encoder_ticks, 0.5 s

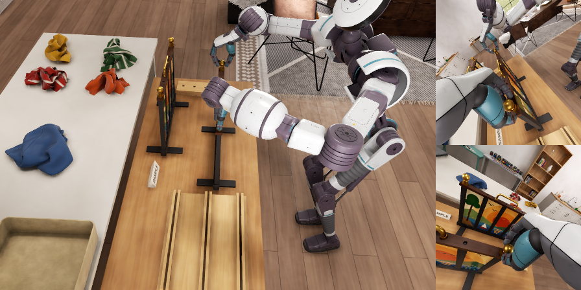R joints 90 51 -46 131 51 -115 78, 623 -221 398, -1 1 -100, 93 -37 -1, 19, tips 22 39 153, 34 79 154, 9 77 154. L joints 125 56 -92 97 127 -74 -59, 688 216 400, 0 0 -100, 11 99 0, 37, tips 22 -29 153, 33 -86 155, 9 -86 154. Torso joints 440. Base. Camera 884 1494 1453, -11 -73 -67, -99 11 4
3070,2630,1524,3543,2628,744,2932,19,22,39,153,34,79,154,9,77,154,3476,2686,1002,3146,3488,1208,1377,37,22,-29,153,33,-86,155,9,-86,154,440,0,0,2048

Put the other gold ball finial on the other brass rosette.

3341,2648,1199,3510,2744,726,3273,4,24,58,147,32,70,151,9,70,151,3476,2685,1002,3145,3488,1207,1377,37,21,-29,153,33,-86,154,9,-87,154,439,0,0,2048
